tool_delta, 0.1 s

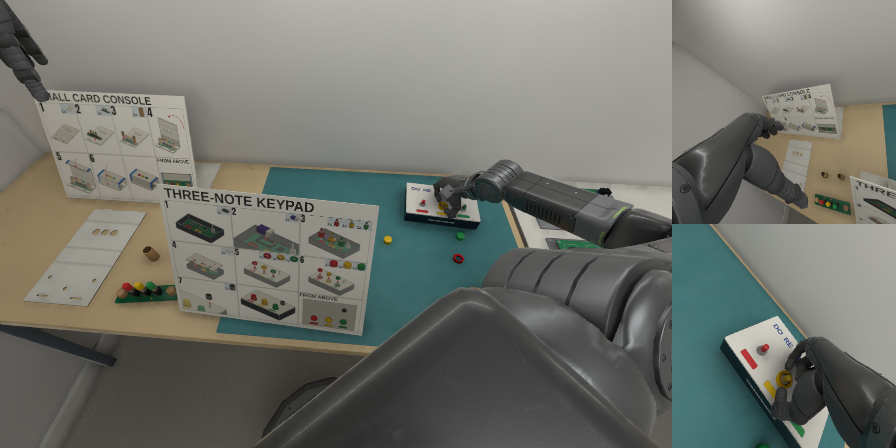R 303 608 524, 0 100 -1, -23 1 97, 17, tips 16 24 106, 18 68 107, 6 45 64, -10 43 56, -22 42 51. L -400 176 388, 0 100 0, 57 0 -82, 96, tips 15 12 123, 21 -106 124, 4 -106 125, -13 -107 122, -28 -104 102. Base. Head -35 52. Camera 643, 0 79 61, 100 0 0

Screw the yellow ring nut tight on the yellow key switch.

R500501500499500470501t500500500i500500501m500500500r500500500l500500500 L500500500 B500500500
